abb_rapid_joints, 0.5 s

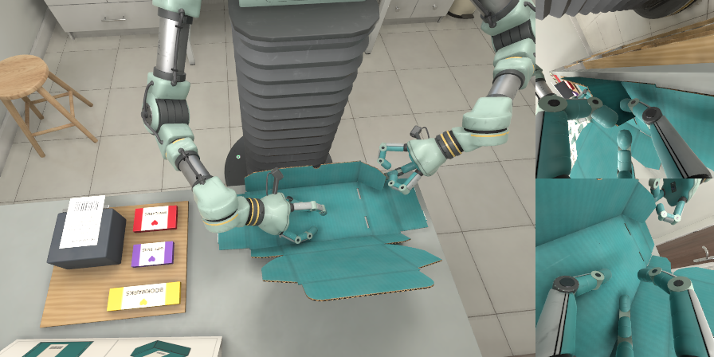R joints 28 21 -36 81 113 -80 10, 475 1 27, -2 89 -46, 86 25 45, 44, tips 0 -30 146, 26 15 147, -26 15 147. L joints 26 57 -47 109 111 -65 -31, 394 182 44, 6 -71 -70, -21 68 -70, 10, tips 0 1 147, 16 -9 109, -16 -10 108. Torso joints 433. Base. Camera 708 -139 697, -46 5 -89, 10 100 1
T_ROB_R: MoveAbsJ [28.4,21.1,-36.2,81.1,113.2,-79.8,9.8], vmax, fine, tool0;
T_ROB_R: g_MoveTo 43.8;
T_ROB_R: Set_thumb [0.0,-30.0,146.2];
T_ROB_R: Set_index [25.6,14.9,146.7];
T_ROB_R: Set_middle [-26.1,15.2,146.7];
T_ROB_L: MoveAbsJ [25.9,57.0,-47.4,109.4,110.9,-64.8,-31.0], vmax, fine, tool0;
T_ROB_L: g_MoveTo 9.6;
T_ROB_L: Set_thumb [0.0,0.9,147.0];
T_ROB_L: Set_index [16.2,-9.1,108.7];
T_ROB_L: Set_middle [-16.2,-9.6,108.0];
Set_torso [433.4];
Set_base [0.0,0.0,0.0];

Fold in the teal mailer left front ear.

T_ROB_R: MoveAbsJ [28.1,21.0,-36.4,80.8,112.8,-79.9,9.4], vmax, fine, tool0;
T_ROB_R: g_MoveTo 49.5;
T_ROB_R: Set_thumb [0.0,-36.7,147.9];
T_ROB_R: Set_index [25.7,15.4,146.2];
T_ROB_R: Set_middle [-30.2,10.5,147.0];
T_ROB_L: MoveAbsJ [33.4,47.6,-54.0,112.6,101.7,-70.5,-17.6], vmax, fine, tool0;
T_ROB_L: g_MoveTo 9.2;
T_ROB_L: Set_thumb [0.0,0.0,146.5];
T_ROB_L: Set_index [16.3,-9.8,108.9];
T_ROB_L: Set_middle [-16.4,-9.6,108.1];
Set_base [0.1,0.1,0.0];
